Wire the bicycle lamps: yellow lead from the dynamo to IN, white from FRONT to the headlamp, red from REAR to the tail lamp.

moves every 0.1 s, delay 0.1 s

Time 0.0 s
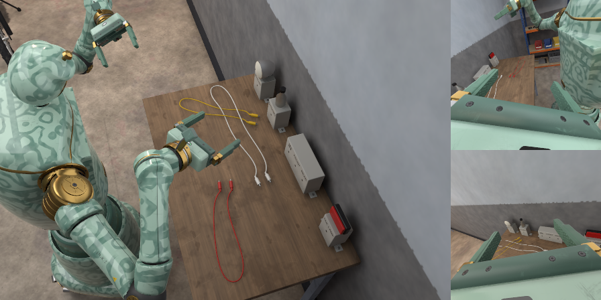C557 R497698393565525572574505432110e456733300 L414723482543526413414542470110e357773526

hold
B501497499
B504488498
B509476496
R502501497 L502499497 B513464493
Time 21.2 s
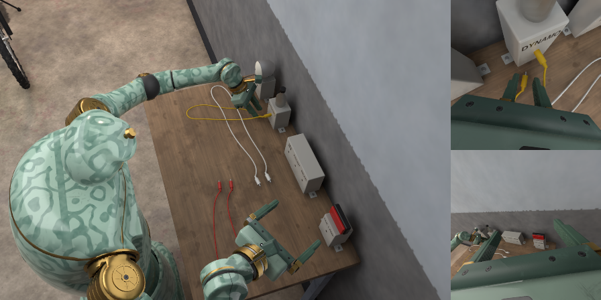C557 R539698331571525566568505426110e490732242 L530799486556580478463500407029e429758481

L500506501500500501500
L500505501
L500505500
L499505500
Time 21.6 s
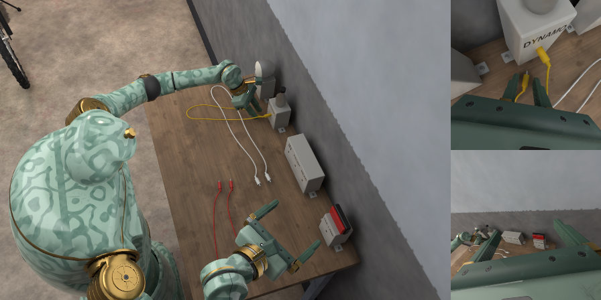C557 R539698331571525566568505426110e490732242 L531801487555580478463500407029e430758480

L499505500
L499505500
L500506500
L500500500
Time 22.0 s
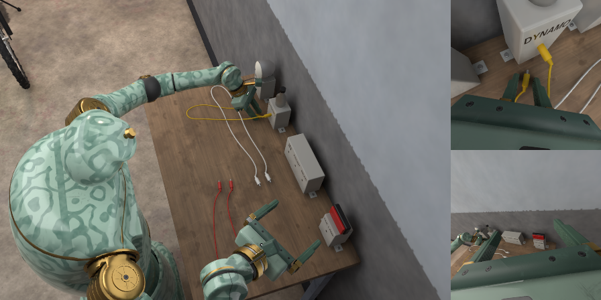C557 R538698331571525566568505426110e490732242 L530803487555580478463500407029e430759480

hold
hold
hold
hold
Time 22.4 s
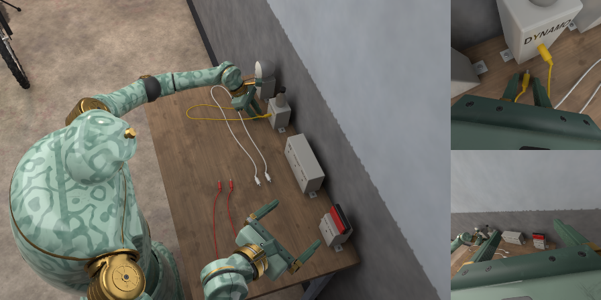C557 R539698331571525566568505426110e490732242 L530803487555580478463500407029e430759480

hold
L500499500500500500471
hold
hold
hold
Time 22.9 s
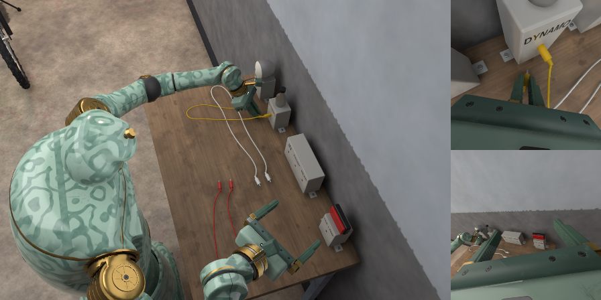C557 R539698331571525566568505426110e490732242 L531803487555581478463500407011e430759480

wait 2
L499488500499499500500
L500475500499497500500
L500461499498494500500
L501455494496493501500
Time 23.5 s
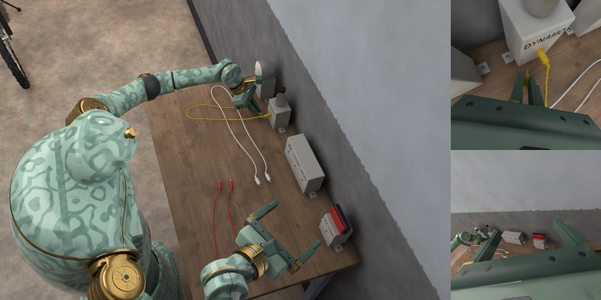C557 R539698331571525566568505426110e490732242 L531796487556580478465499406011e429756482

L502459481494490502500
L504471467494487502500
L505487456493485501500
L506498451493485500500
